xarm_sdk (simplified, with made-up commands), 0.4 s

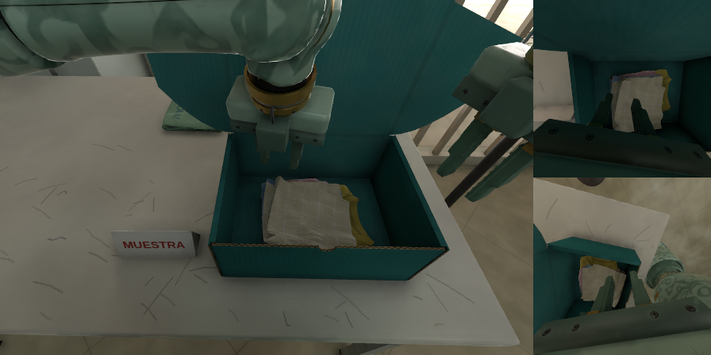R 393 -220 202, -3 8 -100, -91 -41 0, 28. L 477 -20 149, 19 -5 -98, -25 -97 -1, 33. Base. Head 0 50. Camera 215 0 414, 64 0 -77, 0 -100 0
right.set_servo_cartesian([392.7, -220.2, 201.6, -179.8, 4.9, -65.6])
right.set_gripper_position(216)
left.set_servo_cartesian([477.0, -19.9, 148.9, -179.7, -11.5, -14.7])
left.set_gripper_position(259)
base.move(0.0, 0.0, 0.0)
head.move(0.0, 49.9)

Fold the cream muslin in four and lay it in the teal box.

right.set_servo_cartesian([392.6, -220.1, 201.6, -179.8, 4.9, -65.6])
left.set_servo_cartesian([480.6, -22.3, 126.4, -179.6, -11.9, -11.2])
base.move(0.0, -0.1, 0.0)
head.move(0.1, 49.8)
